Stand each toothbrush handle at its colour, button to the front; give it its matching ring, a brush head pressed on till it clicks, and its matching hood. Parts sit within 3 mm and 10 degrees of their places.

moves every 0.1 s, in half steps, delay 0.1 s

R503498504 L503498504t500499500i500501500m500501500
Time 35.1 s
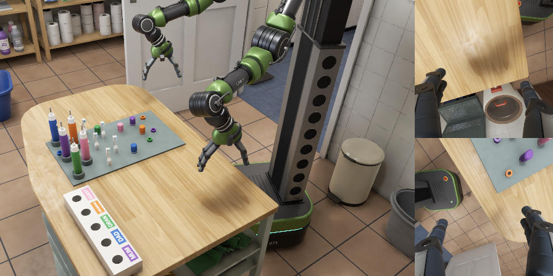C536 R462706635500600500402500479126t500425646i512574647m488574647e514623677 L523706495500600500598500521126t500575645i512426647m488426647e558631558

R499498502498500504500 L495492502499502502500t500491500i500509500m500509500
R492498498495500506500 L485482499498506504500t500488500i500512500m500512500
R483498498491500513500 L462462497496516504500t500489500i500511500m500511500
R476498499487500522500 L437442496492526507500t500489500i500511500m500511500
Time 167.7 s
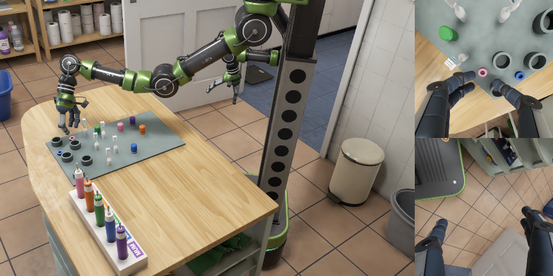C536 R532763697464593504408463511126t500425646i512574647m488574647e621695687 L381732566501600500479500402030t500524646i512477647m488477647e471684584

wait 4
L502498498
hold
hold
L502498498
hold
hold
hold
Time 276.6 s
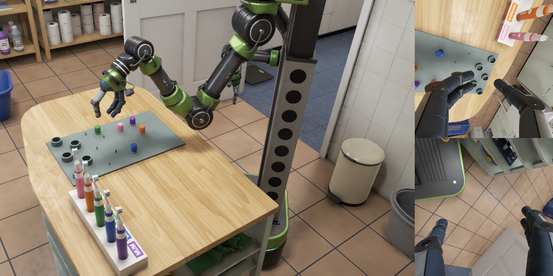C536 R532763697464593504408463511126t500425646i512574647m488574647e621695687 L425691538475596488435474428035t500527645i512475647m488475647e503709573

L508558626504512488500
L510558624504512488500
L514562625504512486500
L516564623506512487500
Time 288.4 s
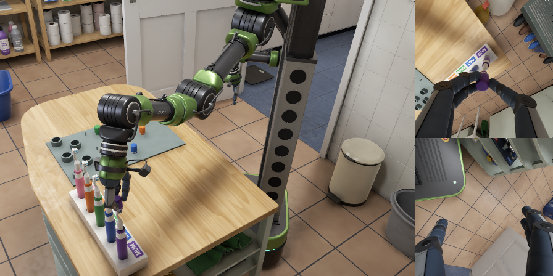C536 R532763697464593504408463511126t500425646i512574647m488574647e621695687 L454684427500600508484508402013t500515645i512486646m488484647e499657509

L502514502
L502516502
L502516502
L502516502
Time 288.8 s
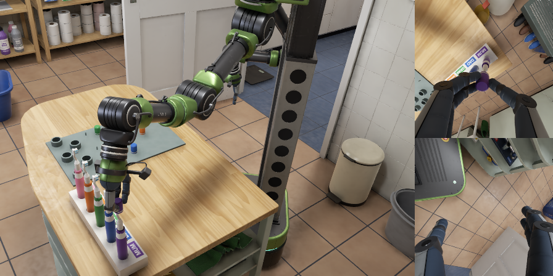C536 R532763697464593504408463511126t500425646i512574647m488574647e621695687 L454686427500600508484508402013t500515645i512486646m488485647e499658509

L502516502
L502514502
L502514502
L502516502
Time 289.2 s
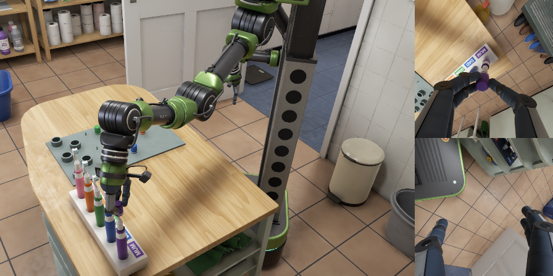C536 R532763697464593504408463511126t500425646i512574647m488574647e621695687 L454688427500600508484508402013t500515645i512486646m488484647e499659509

L502516502
hold
L502508502
hold
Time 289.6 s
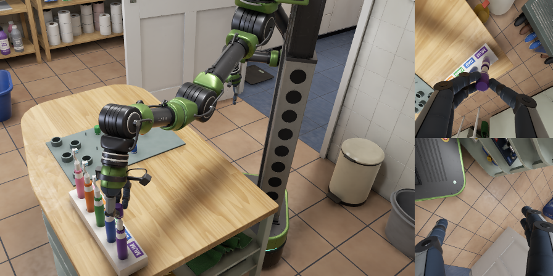C536 R532763697464593504408463511126t500425646i512574647m488574647e621695687 L454690427500600508484508402013t500515645i512486646m488484647e499660510

Lt500486495m500517493
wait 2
L502500502t500492497i500506498m500509497
L502498502t500499500i500501500m500501500
Lt500501500i500499500m500499500
L502498502t500502500i500497500m500497500
Lt500503500i500496500m500497500
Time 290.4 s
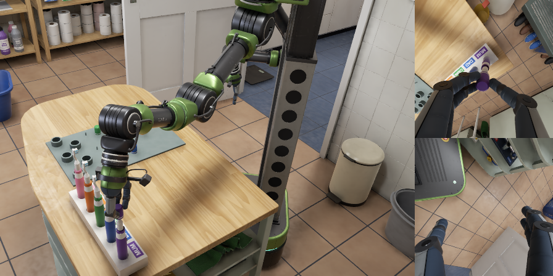C536 R532763697464593504408463511126t500425646i512574647m488574647e621695687 L454690427500600508484508402017t500518645i512485646m488483647e499660510

Lt500507500i500492500m500493500
L502496502t500509500i500490500m500491500
Li500493500m500494500
hold
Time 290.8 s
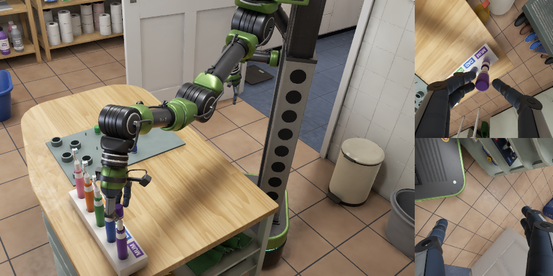C536 R532763697464593504408463511126t500425646i512574647m488574647e621695687 L454690427500600509484508402035t500527645i512475646m488474647e499660510

L502494502t500501500
L502484502
L501470506
L501456526500502500500
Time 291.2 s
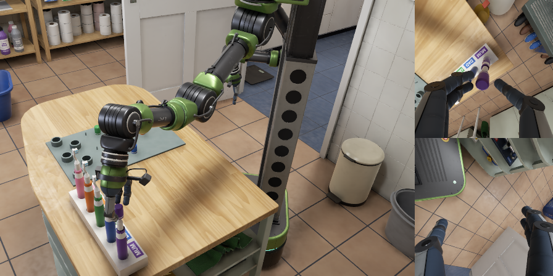C536 R532763697464593504408463511126t500425646i512574647m488574647e621695687 L454688427500600509484509402036t500527645i512475646m488474647e499660509

L497450550500504500500
L494464588498506500500
L491482616498506500500
L490504634500508500500
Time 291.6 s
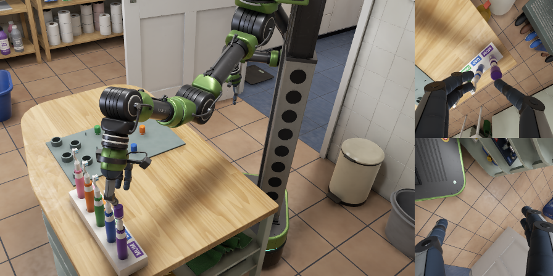C536 R532763697464593504408463511126t500425646i512574647m488574647e621695687 L453682441500600507481507402036t500527645i512474646m488474647e498668514

L490518640500508498500
L490528640500508498500
L490532640500508498500
L490536638502508500500
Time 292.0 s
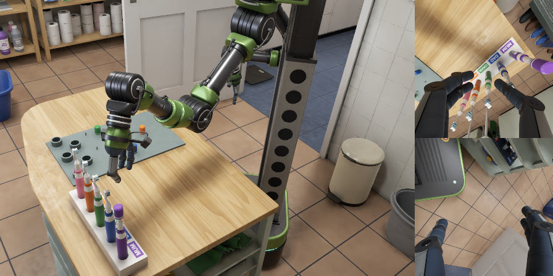C536 R532763697464593504408463511126t500425646i512574647m488574647e621695687 L451687464501600506476506403036t500527645i512474646m488474647e497683527

L490538638502508500500
L490542636500508500500
L490542636500508498500
L490546636500508498500
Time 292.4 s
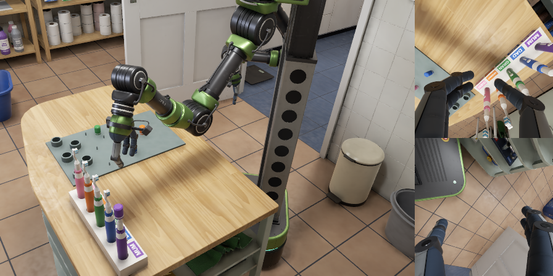C536 R532763697464593504408463511126t500425646i512574647m488574647e621695687 L449694487501600506472506404036t500527645i512474646m488474647e499695541

L488546634500508500500
L490548634500508500500
L491550632500508500500
L491552632500508500500
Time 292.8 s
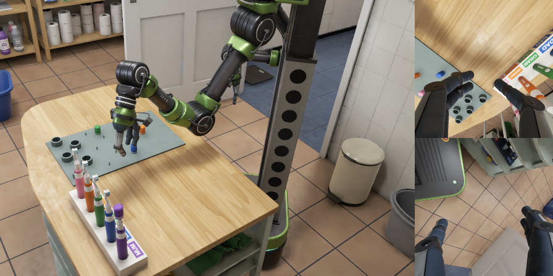C536 R532763697464593504408463511126t500425646i512574647m488574647e621695687 L447701506501600505468505405036t500527645i512474646m488474647e502705555

L491554630500508500500
L491556628500508500500
L491558626500508498500
L489562626500508500500
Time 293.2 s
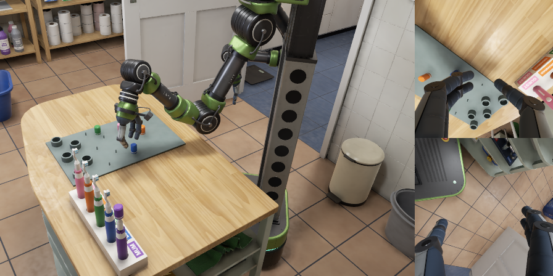C536 R532763697464593504408463511126t500425646i512574647m488574647e621695687 L445712530502600504463505407036t500527645i512474646m488474647e509712568

L490564622500508500500
L492564610
L494560592502506500500
L497552566
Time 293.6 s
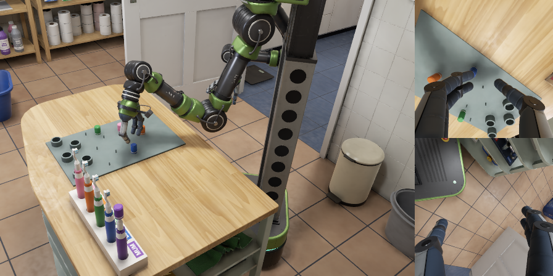C536 R532763697464593504408463511126t500425646i512574647m488574647e621695687 L443722547502600504460505408036t500527645i512474646m488474647e517716578

L498544542
L499530522
L501518510
L502508502
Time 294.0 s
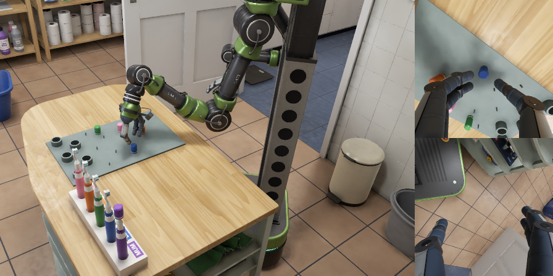C536 R532763697464593504408463511126t500425646i512574647m488574647e621695687 L443728552502600505459505409036t500527645i512474646m488474647e520717580

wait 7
L500500500
hold
hold
hold
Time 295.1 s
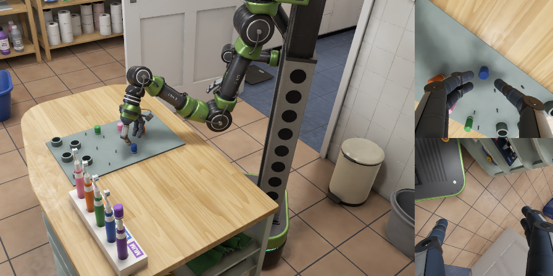C536 R532763697464593504408463511126t500425646i512574647m488574647e621695687 L443729552502600505459505409036t500527645i512474646m488474647e521717580

L502508500t500497500i500503500m500503499
L502518500t500496499m500504499
L502534500t500497500m500503500
L502542500t500495499i500504499m500504499
L500540498t500501500i500499500m500500501
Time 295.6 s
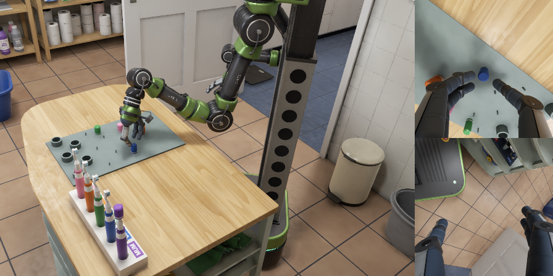C536 R532763697464593504408463511126t500425646i512574647m488574647e621695687 L443733552502600505459506409028t500523645i512478646m488478646e523718580

L500532500t500501500i500500501m500499500
L502520500i500499501
L502510500
hold
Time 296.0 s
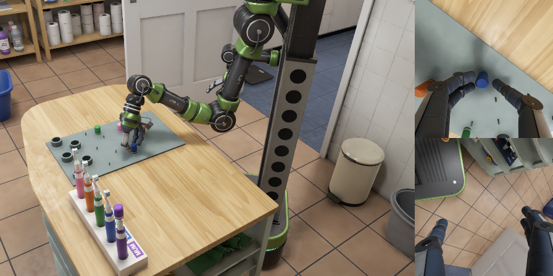C536 R532763697464593504408463511126t500425646i512574647m488574647e621695687 L443738552502600505459506409029t500524645i512477647m488477646e525718581

L500500500
hold
Lt500496501i500506500m500505500
hold
Lt500496500i500506500
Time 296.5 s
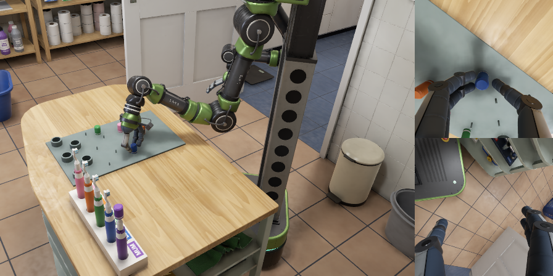C536 R532763697464593504408463511126t500425646i512574647m488574647e621695687 L443738552502600505459505409023t500521646i512481647m488480646e525718581

Lt500494500i500506500m500505500
Li500506500m500505500
Lt500499500i500501500m500505500
Lt500498499i500503499m500501500
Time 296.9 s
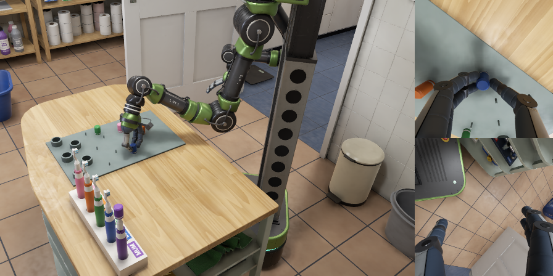C536 R532763697464593504408463511126t500425646i512574647m488574647e621695687 L443738552502600505459505409017t500518646i512484648m488484647e525718581

Lt500491497i500507497m500504498
Lt500485494i500512495m500508496
Li500511496
Lt500488495m500509497
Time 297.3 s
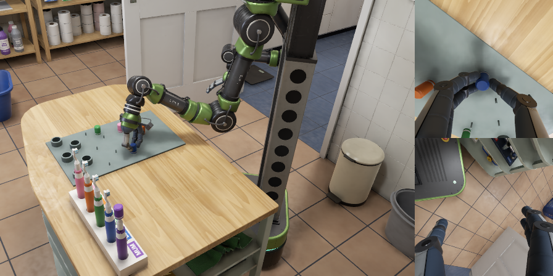C536 R532763697464593504408463511126t500425646i512574647m488574647e621695687 L443738552502600505459505409014t500516645i512485647m488485646e525718581

hold
hold
L502486498
L501470492
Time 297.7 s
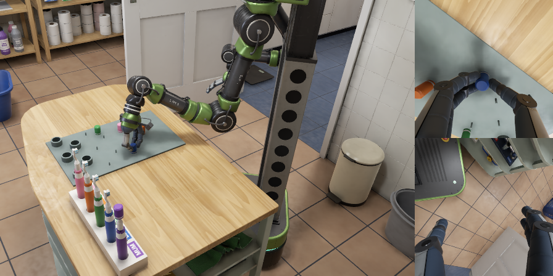C536 R532763697464593504408463511126t500425646i512574647m488574647e621695687 L443738552502600505459505409014t500516645i512485647m488485646e525718581

L502446470
L501430446500498500500
L503420418500496500500
L501416401500494500500
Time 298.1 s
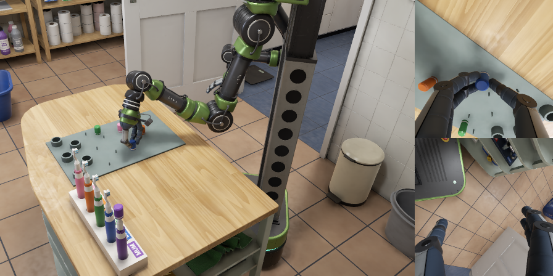C536 R532763697464593504408463511126t500425646i512574647m488574647e621695687 L443726542502600505460505408014t500516645i512485647m488485646e519716578

L503418389500494500500
L503422385498494498500
L503424383498494498500
L503426383498494500500
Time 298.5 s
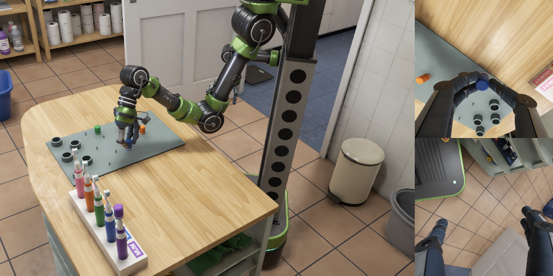C536 R532763697464593504408463511126t500425646i512574647m488574647e621695687 L443714526502600505463506407014t500516645i512485647m488485646e509711568

L504428381500494500500
L504430379500494500500
L502432379500492500500
L502434379
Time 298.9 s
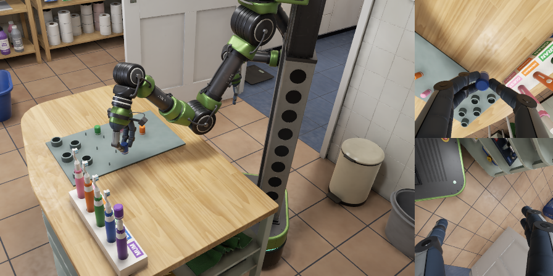C536 R532763697464593504408463511126t500425646i512574647m488574647e621695687 L443703505502600506467506406014t500516645i512485647m488485646e500704555

L502434379498492500500
L504434379498494500500
L504436377498492500500
L504438377500494502500
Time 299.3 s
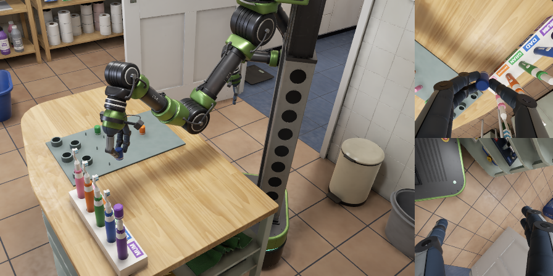C536 R532763697464593504408463511126t500425646i512574647m488574647e621695687 L443692484503600506471506405014t500516645i512485647m488485646e495693541

L504440375500492502500i500512496m500510496
L504442375t500487495i500513495m500512496
L504444375498494500500t500485494i500514494m500513495
L504448375498494500500
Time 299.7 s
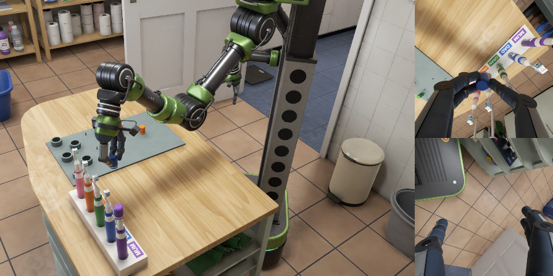C536 R532763697464593504408463511126t500425646i512574647m488574647e621695687 L443683463502600507474507404013t500516645i512486647m488485646e492679527

L503458383498492500500m500513495
L504470396
L502490422498494502500
L501506448
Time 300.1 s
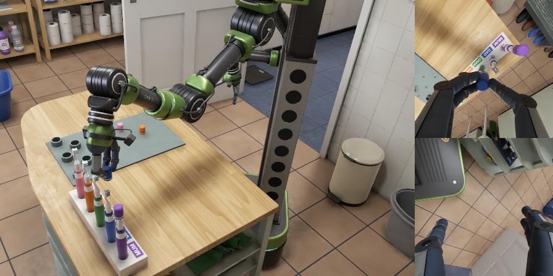C536 R532763697464593504408463511126t500425646i512574647m488574647e621695687 L444677444503600507478507403013t500516645i512486646m488485646e492664517

L501514474
L501512492
hold
L502502502
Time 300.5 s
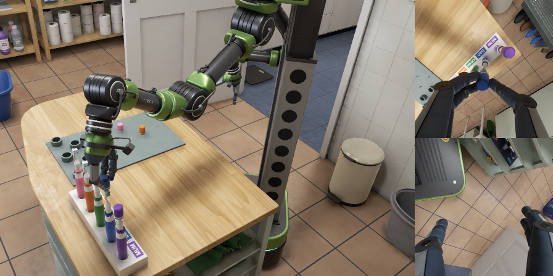C536 R532763697464593504408463511126t500425646i512574647m488574647e621695687 L443680441502600506479506402013t500516645i512486646m488485646e492663516

L502500502
hold
hold
hold
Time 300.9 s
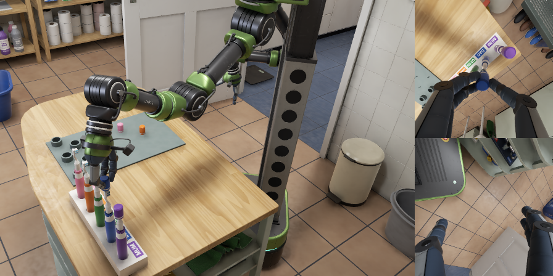C536 R532763697464593504408463511126t500425646i512574647m488574647e621695687 L443680441502600506479506402013t500516645i512486646m488485646e492663516

L502496502
L501496504
hold
hold
hold
L504496503
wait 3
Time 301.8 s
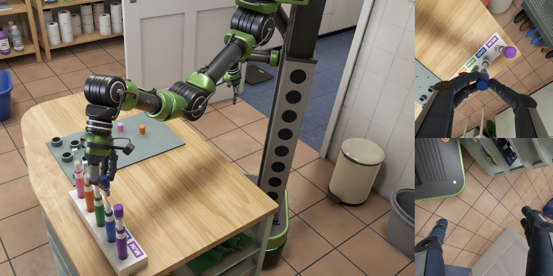C536 R532763697464593504408463511126t500425646i512574647m488574647e621695687 L443680441502600506479506402013t500516645i512486646m488485646e492663516

hold
L502498502
L502498500502500500500
L504500501
L504504501
L504508501
L502512502
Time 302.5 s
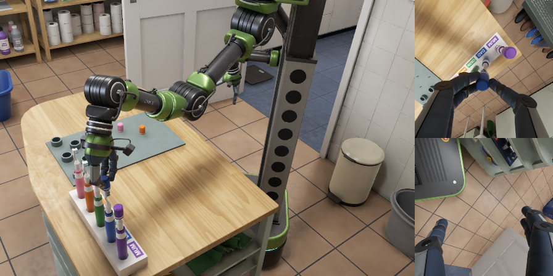C536 R532763697464593504408463511126t500425646i512574647m488574647e621695687 L444681441502600507479507403013t500516645i512486646m488485646e492663516

L502512502
L502512502
L502510502
L502512502
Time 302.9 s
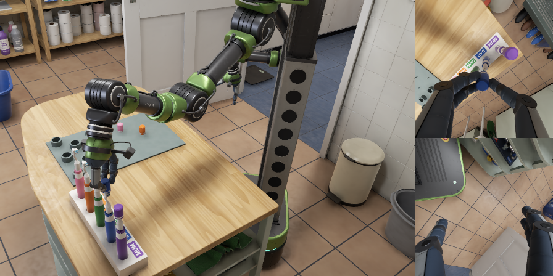C536 R532763697464593504408463511126t500425646i512574647m488574647e621695687 L444683441502600507479507403013t500516645i512486646m488485646e493665516

L504512503
L504514503
L502514502
L502516500
